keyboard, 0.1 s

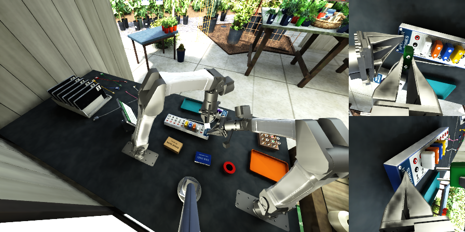R 196 595 347, -74 59 32, -54 -81 24, 0. L 168 517 359, 15 99 1, -91 13 40, 13. Camera 639, 0 79 62, 100 0 0

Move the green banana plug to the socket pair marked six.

L> a1 s1 x5
